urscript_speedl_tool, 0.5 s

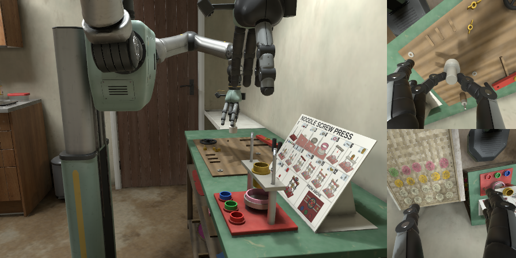R 103 29 483, 0 100 0, -1 0 100, 126, tips 0 -75 145, 23 74 147, 0 74 147, -23 74 147. L 191 267 1361, -1 100 0, 48 0 88, 16, tips 0 18 144, 23 -78 145, 0 -16 146, -23 -80 145. Base. Camera 469, 0 22 98, 100 1 0

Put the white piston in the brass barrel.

speedl(in_tool([0.001, 0.000, 0.000, 0.00, 0.00, 0.00]), a=5) # right
rq_move(0) # right
set_thumb([0.000, 0.000, 0.000]) # right
set_index([0.000, 0.000, 0.000]) # right
set_middle([0.000, 0.000, 0.000]) # right
set_ring([0.000, 0.000, 0.000]) # right
speedl(in_tool([0.000, 0.000, 0.000, 0.00, 0.00, 0.00]), a=5) # left
rq_move(253) # left
set_thumb([0.000, 0.000, 0.000]) # left
set_index([0.000, 0.000, 0.000]) # left
set_middle([0.000, 0.000, 0.000]) # left
set_ring([0.000, 0.000, 0.000]) # left
set_base([0.000, 0.021, -0.359])
